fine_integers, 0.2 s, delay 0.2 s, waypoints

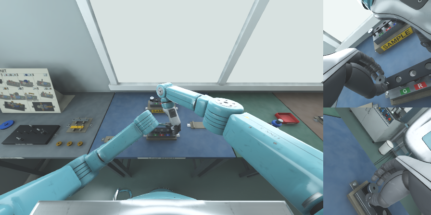R 440 -66 77, -1 0 -100, -95 -33 1, 30, tips 15 24 125, 24 69 125, 6 69 125. L 441 67 91, 0 0 -100, -96 -27 0, 19, tips 16 -29 124, 24 -63 126, 6 -63 125. Base. Head 0 48. Camera 118 1 606, 67 0 -74, 0 -100 0
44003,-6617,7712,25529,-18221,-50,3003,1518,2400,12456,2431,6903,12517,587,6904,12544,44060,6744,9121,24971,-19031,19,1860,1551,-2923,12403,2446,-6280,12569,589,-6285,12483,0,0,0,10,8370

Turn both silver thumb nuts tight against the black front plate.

44003,-6617,7512,26544,-16784,-16,3046,1528,2368,12460,2430,6909,12515,585,6910,12540,44108,6738,9139,24962,-19035,27,467,1643,-3885,12141,2356,-5808,12444,650,-5868,12340,51,-10,1,12,8373
